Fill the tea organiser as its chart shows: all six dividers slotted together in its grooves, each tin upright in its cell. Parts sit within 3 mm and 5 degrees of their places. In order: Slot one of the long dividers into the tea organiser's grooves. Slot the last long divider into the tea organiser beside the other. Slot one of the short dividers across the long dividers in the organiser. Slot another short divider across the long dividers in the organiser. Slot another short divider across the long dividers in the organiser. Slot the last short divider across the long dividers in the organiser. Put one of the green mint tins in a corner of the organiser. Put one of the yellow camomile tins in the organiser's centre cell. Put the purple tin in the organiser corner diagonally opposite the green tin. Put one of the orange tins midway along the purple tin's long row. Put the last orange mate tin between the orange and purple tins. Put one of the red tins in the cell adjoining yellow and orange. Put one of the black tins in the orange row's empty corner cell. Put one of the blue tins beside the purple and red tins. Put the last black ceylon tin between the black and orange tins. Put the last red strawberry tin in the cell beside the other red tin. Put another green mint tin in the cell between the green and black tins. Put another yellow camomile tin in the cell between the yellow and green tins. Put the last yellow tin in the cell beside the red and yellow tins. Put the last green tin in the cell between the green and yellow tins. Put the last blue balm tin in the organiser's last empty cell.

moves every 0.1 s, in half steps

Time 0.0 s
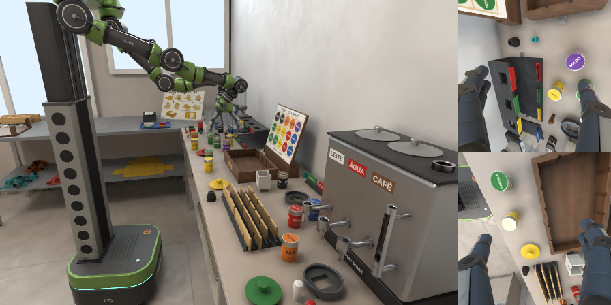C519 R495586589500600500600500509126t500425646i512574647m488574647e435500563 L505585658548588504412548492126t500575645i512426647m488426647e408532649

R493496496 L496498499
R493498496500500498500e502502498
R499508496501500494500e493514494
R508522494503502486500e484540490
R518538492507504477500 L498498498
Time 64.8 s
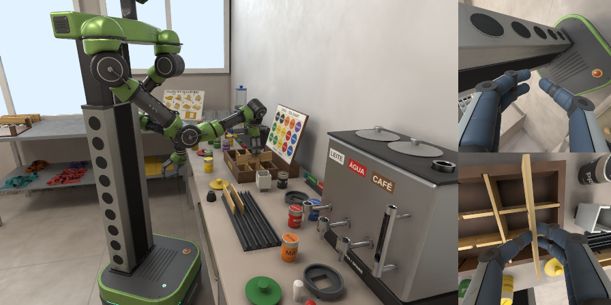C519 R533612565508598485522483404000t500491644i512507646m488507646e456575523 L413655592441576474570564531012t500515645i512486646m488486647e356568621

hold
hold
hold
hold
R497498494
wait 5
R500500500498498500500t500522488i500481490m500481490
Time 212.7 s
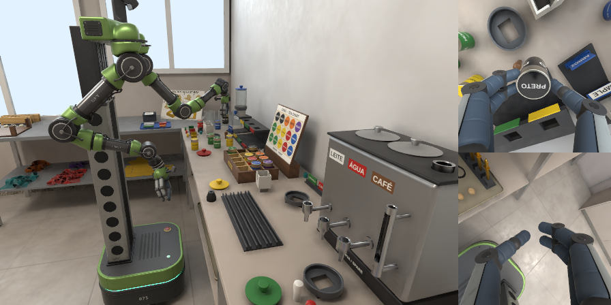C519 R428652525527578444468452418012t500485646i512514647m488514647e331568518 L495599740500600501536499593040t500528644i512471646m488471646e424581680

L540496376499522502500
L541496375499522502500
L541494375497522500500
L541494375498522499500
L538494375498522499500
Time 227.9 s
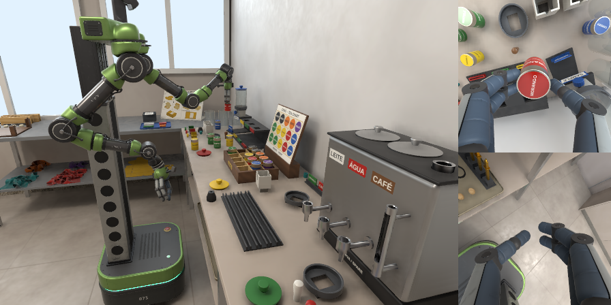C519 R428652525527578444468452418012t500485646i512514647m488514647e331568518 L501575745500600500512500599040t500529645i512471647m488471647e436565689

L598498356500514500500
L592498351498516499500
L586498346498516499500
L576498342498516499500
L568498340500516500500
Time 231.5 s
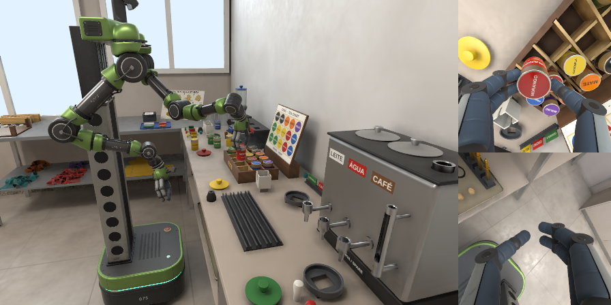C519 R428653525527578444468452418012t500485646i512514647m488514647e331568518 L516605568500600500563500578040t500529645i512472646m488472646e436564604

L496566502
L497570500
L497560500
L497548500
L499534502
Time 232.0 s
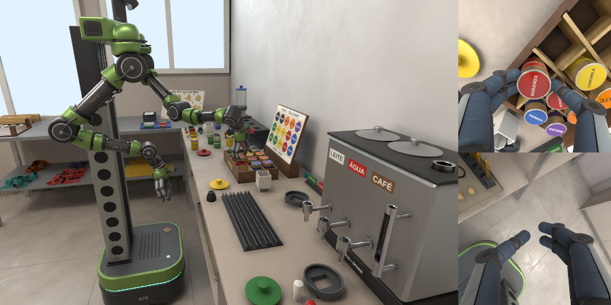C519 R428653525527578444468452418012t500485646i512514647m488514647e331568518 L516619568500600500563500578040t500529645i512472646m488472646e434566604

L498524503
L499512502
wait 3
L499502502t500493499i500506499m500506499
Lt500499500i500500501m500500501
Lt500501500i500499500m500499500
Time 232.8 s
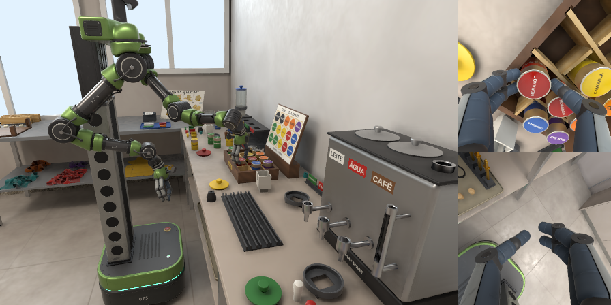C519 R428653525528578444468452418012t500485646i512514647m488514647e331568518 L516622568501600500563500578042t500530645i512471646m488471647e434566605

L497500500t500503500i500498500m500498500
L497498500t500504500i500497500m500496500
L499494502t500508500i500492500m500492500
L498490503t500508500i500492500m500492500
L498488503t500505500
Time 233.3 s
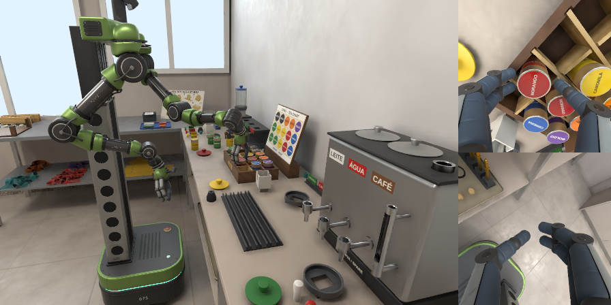C519 R428653525527578444468452418012t500485646i512514647m488514647e331568518 L516621568500600500563500578058t500539645i512463646m488463646e434566605

L496484502
L497476500
L497458500
L499444502
L499444502
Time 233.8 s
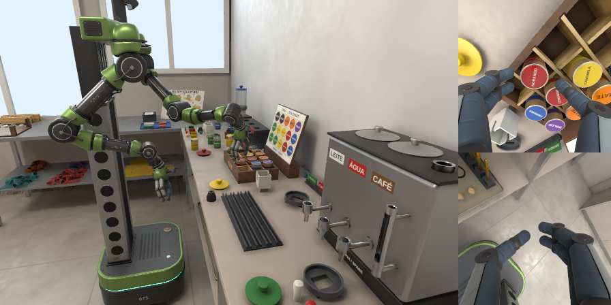C519 R428653525527578444468452418012t500485646i512514647m488514647e331568518 L516614568501600500563500578061t500539645i512462646m488462646e434566604

L499452502
L499470502
hold
hold
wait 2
R499494502 L497494500
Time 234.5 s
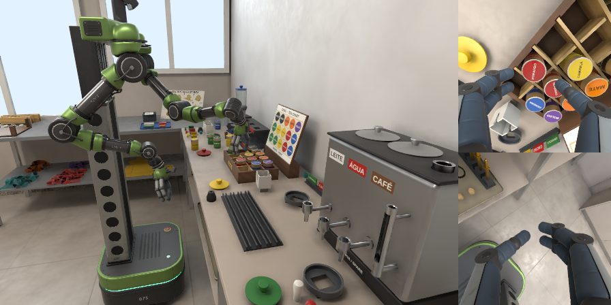C519 R428653525527578444468452418012t500485646i512514647m488514647e331568518 L516609568500600500563500578061t500539645i512462646m488462646e435565604

R499482502e500484500 L497482500e501482498
R499466502e500466500 L497464500e500464500
R497448500e498450499 L498446503e500448500
R496436502e497442500 L498434503e501444498
R496436502e497444500 L498436503e501444498
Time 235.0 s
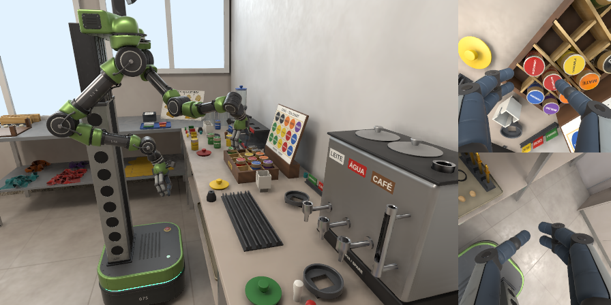C519 R428645525528578444468452418012t500485646i512514647m488514647e331560517 L516601568500600500563500578061t500539645i512462646m488462646e435558604

R499440502e498446499 L497440500e501446498
R499448502e500450500 L497448500e501446498
R499450502e502450501 L497450500e500448500
R499462502e503454502 L499460502e500450500
R499476502e503470502 Le500466500
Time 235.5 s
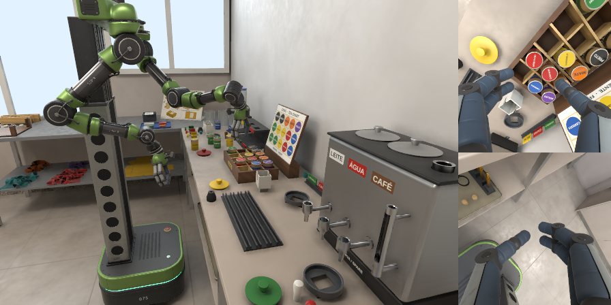C519 R428633525527578444468452418012t500485646i512514647m488514647e331549517 L516589568500600500563500578061t500539645i512462646m488462646e435547604

hold
hold
hold
hold
E498500
E482503
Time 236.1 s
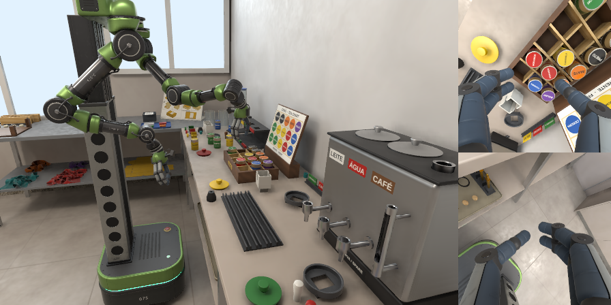C519 R428632525527578444468452418012t500485646i512514647m488514647e331547518 L516589568500600500563500578061t500539645i512462646m488462646e435545604

E456508
E434512
E431513
E450509
hold
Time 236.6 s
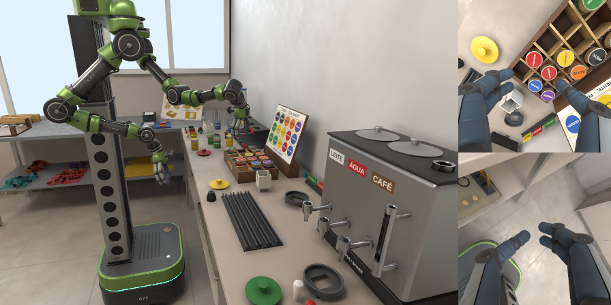C519 R428632525527578444468452418012t500485646i512514647m488514647e331547518 L516589568500600500563500578061t500539645i512462646m488462646e435545604

hold
hold
hold
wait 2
L497498520500498500500
L498498542
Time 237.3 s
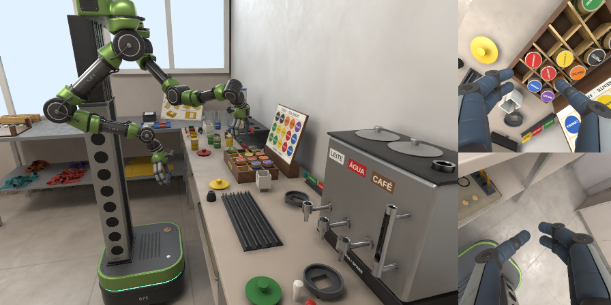C519 R428632525527578444468452418012t500485646i512514647m488514647e331547518 L516589570500600500563500578061t500539645i512462646m488462646e435545604

L499498574500494500500
L501498600500494500500
L498498620500492500500
L495500630500492500500
L489500634500492500500
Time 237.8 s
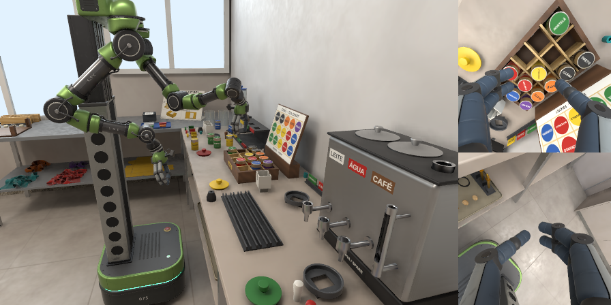C519 R428632525527578444468452418012t500485646i512514647m488514647e331547518 L516589593500600500559500581061t500539645i512462646m488462646e432554616

L485500634500492500500
L478498634500490500500
L475498633502490501500
L468498633502490501500
L463500631502492501500
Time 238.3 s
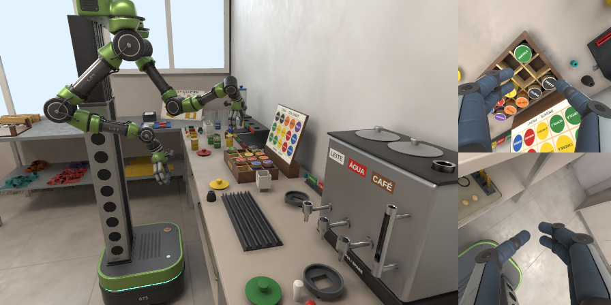C519 R428632525527578444468452418012t500485646i512514647m488514647e331547519 L512589622500600500553500585061t500539645i512462646m488462646e426564630

L457500629500492500500
L452500625500492500500
L444498622500490500500
L439498620502490501500
L431498618502490501500
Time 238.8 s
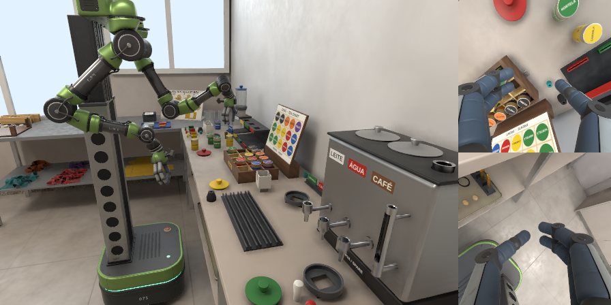C519 R428632525527578444468452418012t500485646i512514647m488514647e331547519 L501589649500600499547500588061t500539645i512462646m488462646e417571641

L426500614502492501500
L422506608502492501500
L422516602502492501500
L429546587
L441576571499494502500
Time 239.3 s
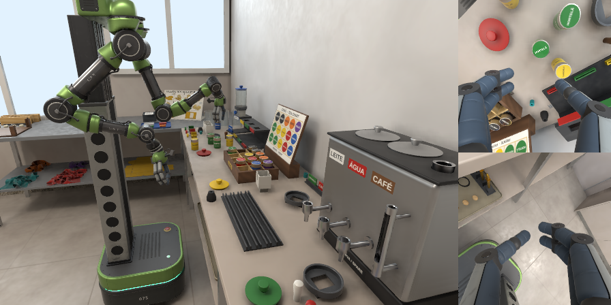C519 R428632525527578444468452418012t500485646i512514647m488514647e331547519 L485593671500600500542500591061t500539645i512462646m488462646e403577649

L460600547
L476606527
L487590512
L494568504
L497538501
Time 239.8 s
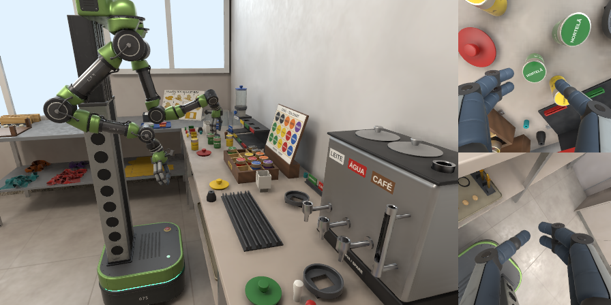C519 R428632525528578444468452418012t500485646i512514647m488514647e331547519 L481613676499600499541501591061t500539645i512462646m488462646e392580650

hold
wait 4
L501498498
hold
hold
L500500500
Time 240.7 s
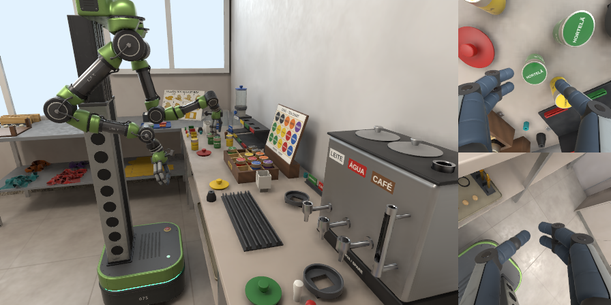C519 R428632525528578444468452418012t500485646i512514647m488514647e331547519 L481614676500600500541501591061t500539645i512462646m488462646e391580649

hold
hold
L500510500501500498500
L502522501
L500536500
L500544500
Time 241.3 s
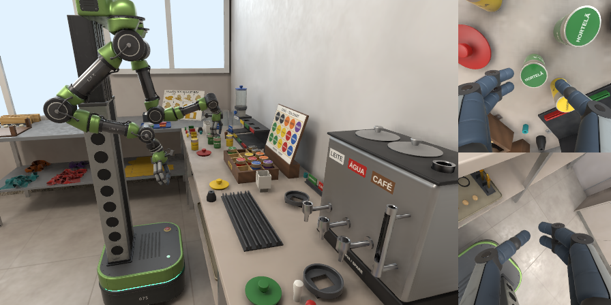C519 R428632525528578444468452418012t500485646i512514647m488514647e331547519 L481618676500600500541500591061t500539645i512462646m488462646e390580649

L500542500
L498534499
L498520499
hold
hold
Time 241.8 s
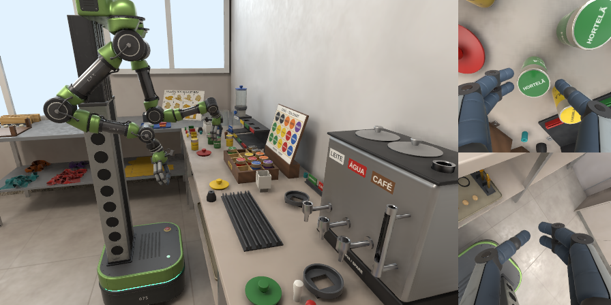C519 R428632525528578444468452418012t500485646i512514647m488514647e331547519 L481624676500600500541500591061t500539645i512462646m488462646e389580649

L499500502
hold
Lt500496500i500504500m500504500
L500500500t500488500i500512500m500512500
L498502499t500488500
L498504499t500489500i500511500m500511500
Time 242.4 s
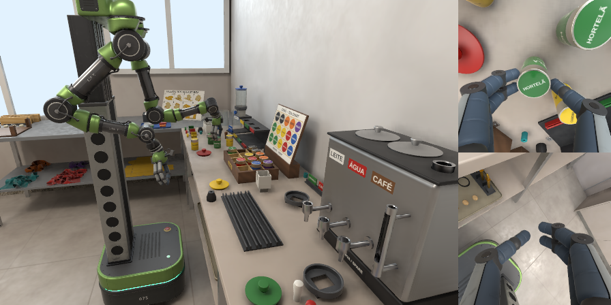C519 R428632525528578444468452418012t500485646i512514647m488514647e331547519 L481624676500600500541500591042t500530646i512471646m488471647e389580649

L498506499t500498500i500501500m500501500
L498504499t500493498i500504499m500504499
L500498500t500487496i500509498m500508498
L500482500t500487496m500509498
L500462500t500485496i500513497m500513497
L501432498
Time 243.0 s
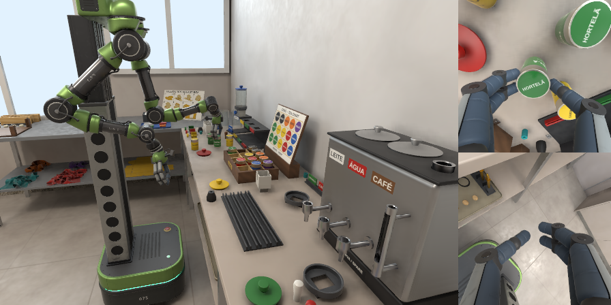C519 R428632525527578444468452418012t500485646i512514647m488514647e331547519 L481620676500600500541500591040t500528645i512471646m488471647e390580649

L503408492
L516398472
L534404446
L554428419
L567454400
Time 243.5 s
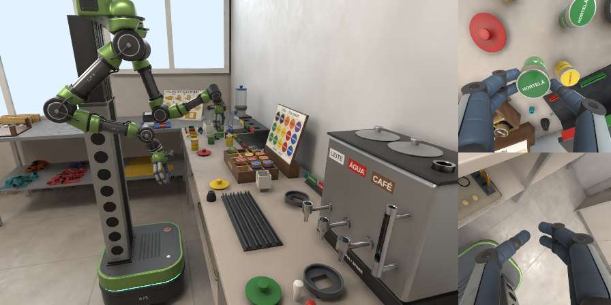C519 R428632525528578444468452418012t500485646i512514647m488514647e331547519 L488602666501600500541500591040t500528645i512471646m488471647e399578648

L573478390
L574490386
L574496386500500500500
L576498387
L574498386
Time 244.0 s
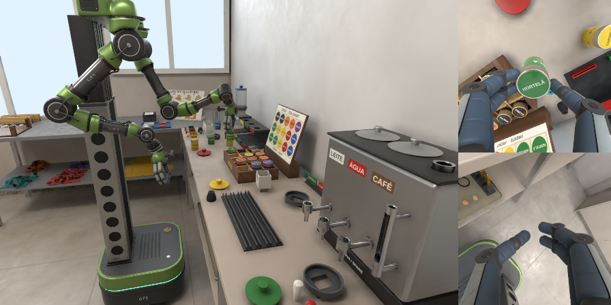C519 R428632525527578444468452418012t500485646i512514647m488514647e331547518 L505600641500600501541499591040t500528645i512471646m488471647e415572641

L573498388
L570498391
R497500501 L565498400
L551498420
L537498443
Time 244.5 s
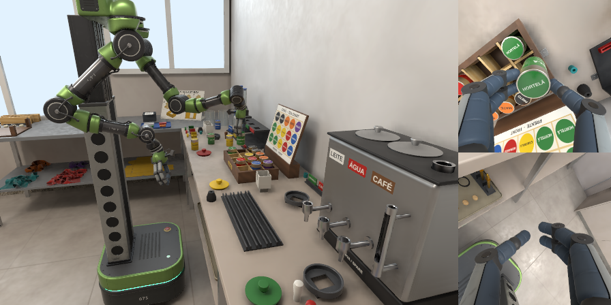C519 R428632525528578444468452418012t500485646i512514647m488514647e331547518 L519600620500600501541499591040t500528645i512471646m488471647e430561630

L519498469
hold
hold
hold
hold
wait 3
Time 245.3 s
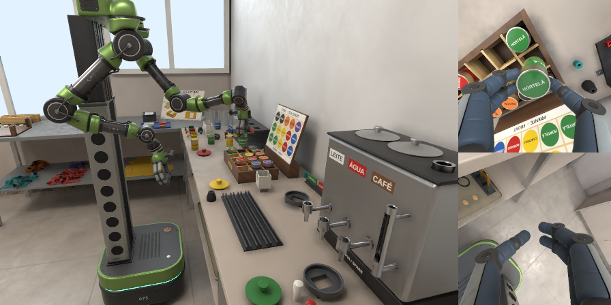C519 R428632525527578444468452418012t500485646i512514647m488514647e331547518 L521600617500600500541500591040t500528645i512471646m488471647e433558628

hold
L497512503498500499500
L496526505497500501500
L494546504497500501500
L497560503
L497568501
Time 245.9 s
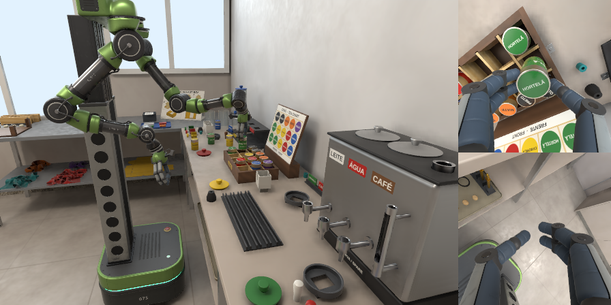C519 R428632525527578444468452418012t500485646i512514647m488514647e331547518 L521607618500600499541501591040t500528645i512471646m488471647e432559628

L497570501
L497560501
L496550501
L497534501
L497524501
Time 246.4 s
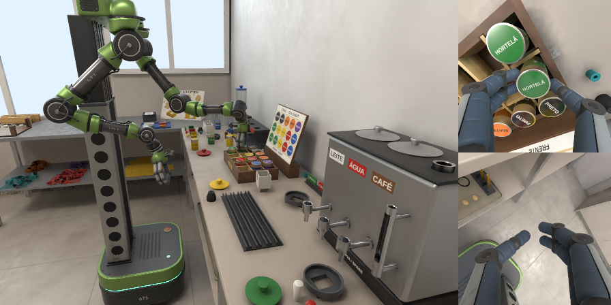C519 R428632525527578444468452418012t500485646i512514647m488514647e331547518 L520620618499600499541501591040t500528645i512471646m488471647e431560629

hold
L497504501
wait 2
L498502499t500493499i500507499m500507499
Lt500499500i500501500m500501500
Lt500501500i500498500m500498500
L497500501t500502500i500497500m500497500
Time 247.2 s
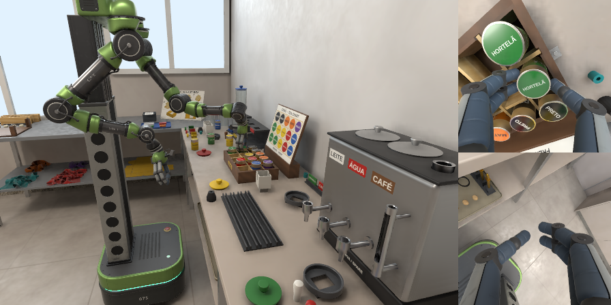C519 R428632525527578444468452418012t500485646i512514647m488514647e331547518 L521622617500600499541501591043t500530645i512470647m488470647e432559629

L497496501t500503500i500496500m500496500
L497494501t500508500i500493500m500493500
L497490501t500509500i500493500m500493500
L497488501
L497478501m500497500
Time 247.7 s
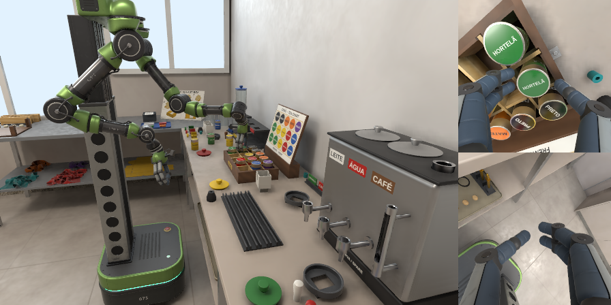C519 R428632525527578444468452418012t500485646i512514647m488514647e331547518 L520621617500600499541501591059t500539645i512462647m488463647e431560629

L497464501
L497438503
L492418510
L473430541
L448456575
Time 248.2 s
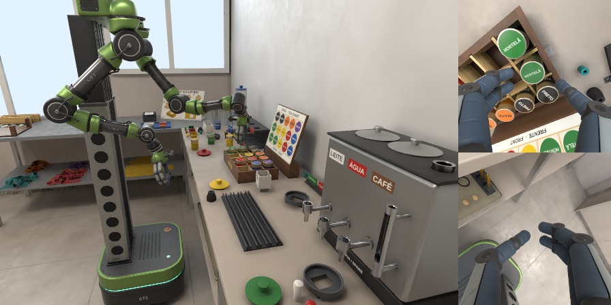C519 R428632525527578444468452418012t500485646i512514647m488514647e331547518 L519608619500600499541501591061t500540645i512461647m488461647e430561630

L425482599
L411494602
L400498596
L394500590
L389500582
